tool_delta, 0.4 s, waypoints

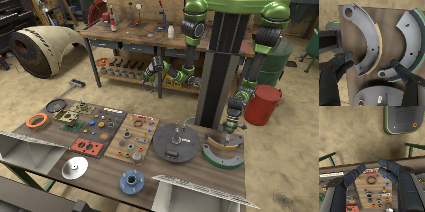R -84 827 1066, 0 100 0, 95 0 -32, 27, tips 0 -23 145, 12 22 147, -12 22 147. L 388 901 696, 3 99 10, -29 11 -95, 84, tips 0 52 146, 12 -50 147, -12 -50 146. Base. Camera 998, -1 68 73, 100 1 0

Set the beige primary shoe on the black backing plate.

R500501500500500500501t500500500i500501500m500500500 L505502518500500500501t500500500i500500500m500500500 B500500500
